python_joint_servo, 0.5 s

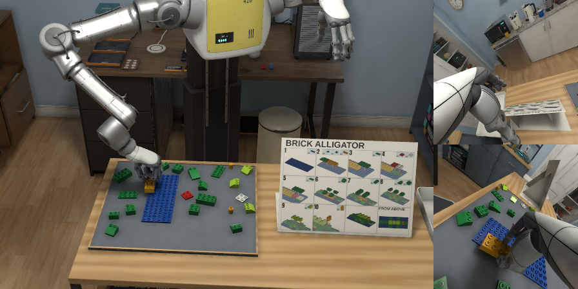R joints 2 87 -43 121 96 -28 -52, 372 -410 49, 0 0 -100, 39 92 0, 13, tips 15 30 134, 19 71 136, 7 47 71, -11 45 62. L joints 99 59 -61 125 79 -95 87, 578 96 552, 0 0 -100, -100 0 0, 104, tips 9 10 133, 25 -112 135, 6 -113 135, -11 -113 131. Torso joints 830. Base. Camera 1781 -711 1222, -76 29 -58, 36 93 1
right.servo_j([0.035, 1.511, -0.759, 2.116, 1.676, -0.481, -0.902])
right.gripper.move(0.013)
right.move_thumb(0.015, 0.030, 0.134)
right.move_index(0.019, 0.071, 0.136)
right.move_middle(0.007, 0.047, 0.071)
right.move_ring(-0.011, 0.045, 0.062)
left.servo_j([1.721, 1.028, -1.069, 2.186, 1.386, -1.665, 1.518])
left.gripper.move(0.104)
left.move_thumb(0.009, 0.010, 0.133)
left.move_index(0.025, -0.112, 0.135)
left.move_middle(0.006, -0.113, 0.135)
left.move_ring(-0.011, -0.113, 0.131)
torso.move(0.830)
base.move(0.000, 0.000, 0.000)

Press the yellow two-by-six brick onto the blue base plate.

right.servo_j([0.174, 1.403, -0.803, 2.053, 1.554, -0.558, -0.749])
right.gripper.move(0.000)
right.move_thumb(0.018, 0.058, 0.124)
right.move_index(0.021, 0.043, 0.125)
right.move_middle(0.007, 0.048, 0.068)
right.move_ring(-0.011, 0.046, 0.060)
left.servo_j([1.720, 1.029, -1.069, 2.190, 1.386, -1.666, 1.522])
torso.move(0.831)
